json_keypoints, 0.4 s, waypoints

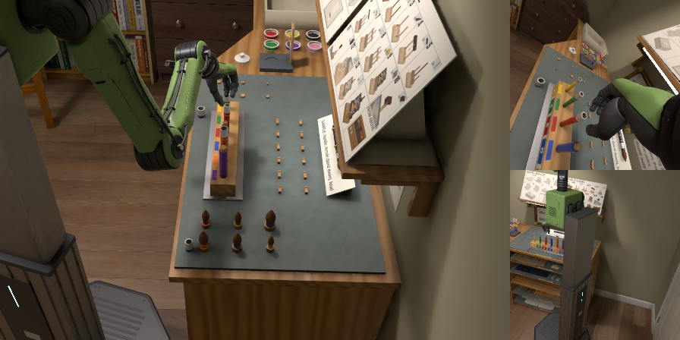R 464 -314 1029, 0 -22 -97, 98 -19 4, 27, tips 14 26 124, 23 67 125, 5 69 125, -10 42 59. Base. Camera -717 -719 1972, 69 18 -70, 29 -96 4
{"arm": {"points": [464.0, -287.7, 1146.1, 440.5, -310.1, 1028.2, 487.0, -318.9, 1030.1], "thumb": [14.5, 25.8, 123.9], "index": [23.3, 67.1, 124.6], "middle": [5.0, 69.3, 125.0], "ring": [-10.3, 42.0, 59.3]}, "base": [0.0, 0.0, 0.000]}

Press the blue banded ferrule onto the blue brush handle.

{"arm": {"points": [395.2, -319.1, 1171.8, 361.5, -311.0, 1053.9, 404.1, -342.2, 1051.5], "thumb": [15.0, 22.7, 123.9], "index": [23.2, 69.8, 124.7], "middle": [6.4, 70.8, 125.1], "ring": [-10.3, 40.5, 65.6]}, "base": [-0.1, 0.0, -0.001]}
